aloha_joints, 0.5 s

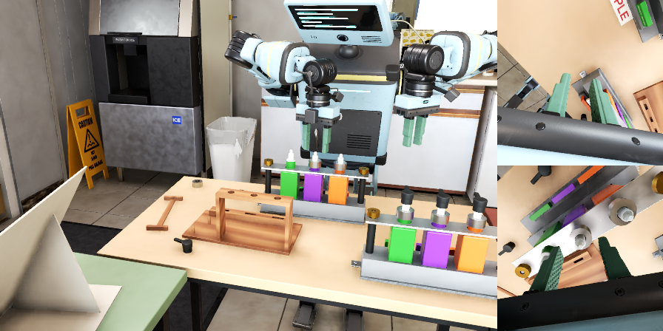R joints 145 15 -111 84 117 -80 83, 533 -50 206, 0 0 -100, 36 93 0, 49. L joints 151 32 -115 85 -62 87 89, 559 200 251, 0 0 -100, 68 -73 0, 27. Torso joints 383. Base. Camera 1717 79 576, -91 -25 -34, -27 96 0
[2.636, 0.555, -2.000, 1.477, -1.089, 1.516, 1.556, 0.24, 2.537, 0.256, -1.934, 1.468, 2.048, -1.402, 1.453, 0.44, 0.383, 0.000, 0.000, 0.000]

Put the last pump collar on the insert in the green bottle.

[2.637, 0.556, -2.000, 1.480, -1.090, 1.515, 1.556, 0.24, 2.541, 0.255, -1.930, 1.466, 2.051, -1.409, 1.453, 0.44, 0.383, -0.001, 0.001, -0.002]
